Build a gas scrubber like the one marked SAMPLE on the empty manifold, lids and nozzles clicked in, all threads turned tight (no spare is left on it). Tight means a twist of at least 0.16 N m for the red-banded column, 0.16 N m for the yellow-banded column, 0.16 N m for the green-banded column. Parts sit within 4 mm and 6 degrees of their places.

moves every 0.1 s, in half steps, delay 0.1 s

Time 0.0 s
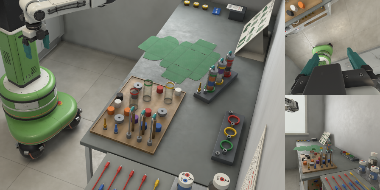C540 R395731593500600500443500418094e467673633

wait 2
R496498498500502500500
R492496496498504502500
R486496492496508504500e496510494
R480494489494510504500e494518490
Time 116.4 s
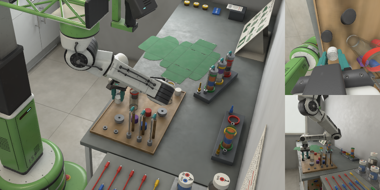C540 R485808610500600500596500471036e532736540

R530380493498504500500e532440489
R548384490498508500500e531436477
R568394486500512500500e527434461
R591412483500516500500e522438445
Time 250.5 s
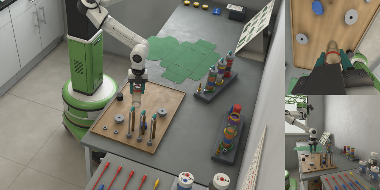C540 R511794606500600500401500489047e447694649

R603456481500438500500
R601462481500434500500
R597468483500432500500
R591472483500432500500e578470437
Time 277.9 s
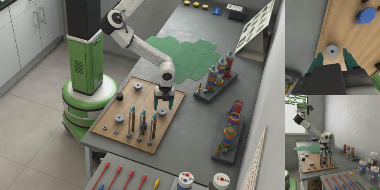C540 R543811595500600500401500488066e477704622

R502542502
R502534500e504538508
R500520500e500528508
Re496512506
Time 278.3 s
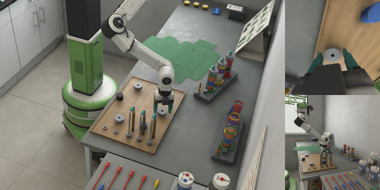C540 R544818596500600500401500488066e478711623

R500500500
hold
hold
hold
R500498500500500500464
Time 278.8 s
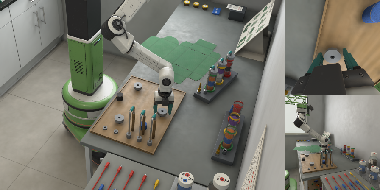C540 R543819596500600500401500488066e478712623

hold
hold
hold
hold
hold
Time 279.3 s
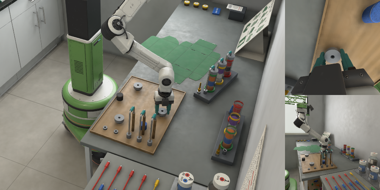C540 R543819596500600500401500488049e478712623

hold
hold
R504488500
R508468500500498500500
R530448497500494500500
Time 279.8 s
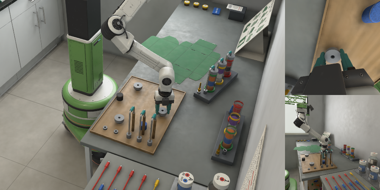C540 R544818596500600500401500488048e478712623

R560436490500490500500
R590434487500486500500e565464458
R609438486500482500500e584466455
R617442486500478500500e595472457
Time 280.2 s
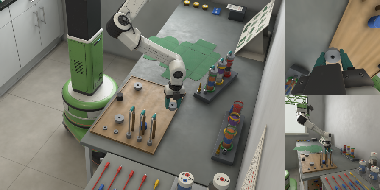C540 R558805594500600500402500480048e484705618

R619444484500476500500e599476463
R619446484500474500500e603478469
R619446484500472500500e601478477
R621444484500472500500e605478483
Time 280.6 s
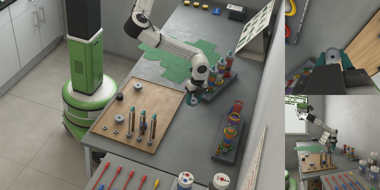C540 R583793590500600500407500462048e505699610

R621444484500472498500e604480489
R621446484500474498500e610480496
R619446484498474500500
R619452484498476500500
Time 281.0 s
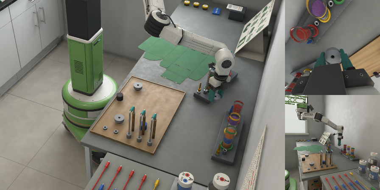C540 R609782587500600500417500445048e527695608

R617462484500478500500
R600482487500484500500e609506526
R574508490498490498500e583512525
R542520493498494498500
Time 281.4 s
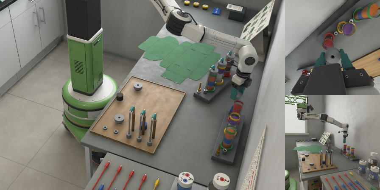C540 R632776584500600500426500433048e551695612

R516520497
R504514500
R500508498
R498504498
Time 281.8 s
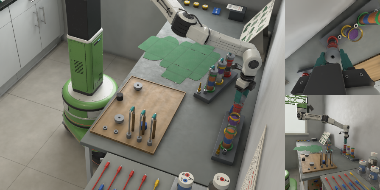C540 R635780583500600500427500432048e558698615

R498502500
hold
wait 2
R500502500
R500506500
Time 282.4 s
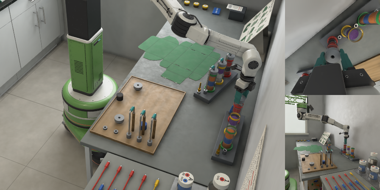C540 R635780583500600500427500432048e558698615

R500510502
R498510502
R498510502
R500510500
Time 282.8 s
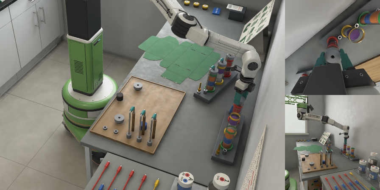C540 R635783583500600500427500432048e558699615

R500512500
R500512500
R500510500
R500510500
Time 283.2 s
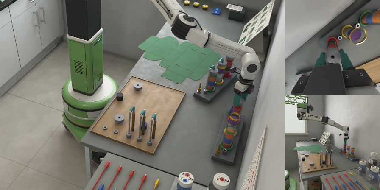C540 R635785583500600500427500432048e559701615

R500510500
R500514500
R500520502
R500524502
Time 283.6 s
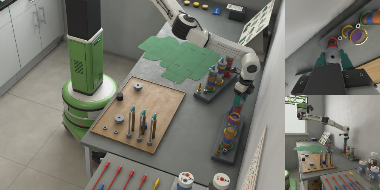C540 R635786583500600500427500432048e559702616

R500528502
R500532500
R500500500
hold
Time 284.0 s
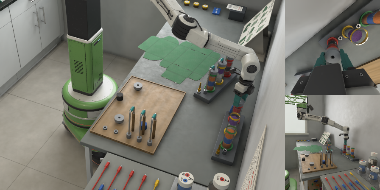C540 R635786583500600500427500431048e560702616

hold
hold
hold
hold
R500498500
